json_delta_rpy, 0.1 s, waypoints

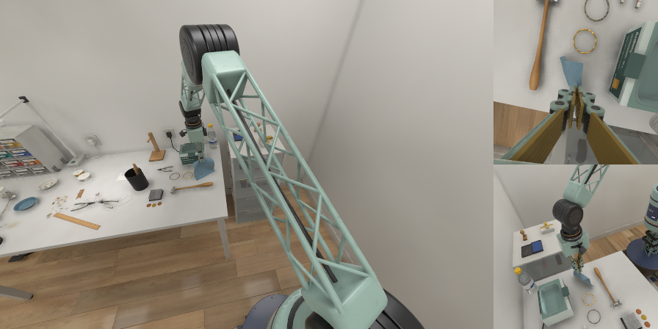R 919 327 142, 1 0 -100, 100 9 1, 2. Camera 62 194 830, 73 -14 -67, -19 -98 0

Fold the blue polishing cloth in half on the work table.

{"arm": {"position": {"x": -76.2, "y": 25.3, "z": 19.4}, "rotation": {"roll": -0.4, "pitch": 0.6, "yaw": -2.0}, "grip": 0.00}}
